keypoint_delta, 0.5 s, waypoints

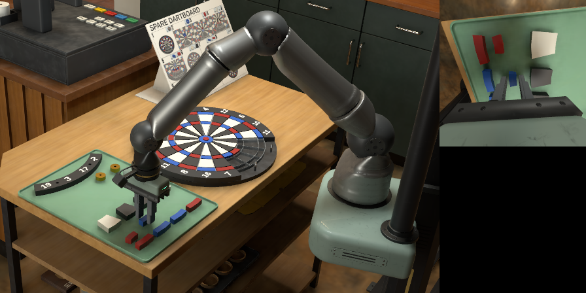R -115 1001 1363, 0 100 0, -83 0 56, 25. Base. Camera 1029, 3 50 86, 100 -7 0

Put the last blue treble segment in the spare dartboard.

R500488501480500513521500485 B500500500
